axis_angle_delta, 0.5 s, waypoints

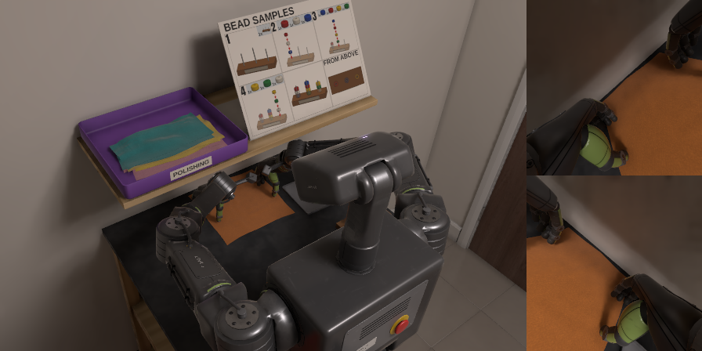R 640 -251 22, 0 2 -100, 99 10 0, 54, tips 15 12 125, 21 81 126, 4 82 126, -13 82 121, -28 84 109. L 641 -52 22, 1 -1 -100, -99 10 -2, 54, tips 15 -13 125, 21 -82 125, 4 -82 125, -13 -82 121, -28 -84 109. Base. Camera -353 470 1119, 62 -44 -65, -56 -82 2

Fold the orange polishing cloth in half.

right position: -0.1 0.1 -1.1; rotation: -0.78 -0.05 0.62 0.1; gripper: 5.4; thumb: 0.0 0.0 0.0; index: 0.0 0.0 0.0; middle: 0.0 0.0 0.0; ring: 0.0 0.0 0.0; little: 0.0 -0.1 0.0
left position: 0.0 0.1 -1.2; rotation: 0.86 -0.31 0.40 0.1; gripper: 5.5; thumb: 0.1 0.1 0.0; index: 0.0 0.0 0.0; middle: 0.0 0.0 0.0; ring: 0.0 0.0 0.0; little: 0.0 0.0 0.0
base: 0.0 0.0 0.0
